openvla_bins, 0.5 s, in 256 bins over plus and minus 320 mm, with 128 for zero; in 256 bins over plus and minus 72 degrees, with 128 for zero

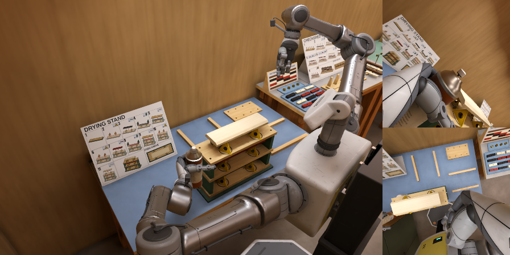R 360 -217 1175, -26 93 -26, 14 30 94, 0, tips 22 47 87, 18 52 135, 7 47 81, -11 44 71. L 36 110 1146, 74 -41 54, 68 45 -58, 64, tips 7 25 127, 21 -53 122, 4 -58 120, -13 -58 120. Base. Camera 1085, -1 -78 -62

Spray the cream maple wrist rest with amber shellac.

128 128 128 128 128 128 0 128 128 128 128 128 128 128 128 128 128 128 128 128 127 127 128 128 128 120 128 128 128 128 128 128 128 128 128 128 128 128 128 128 128
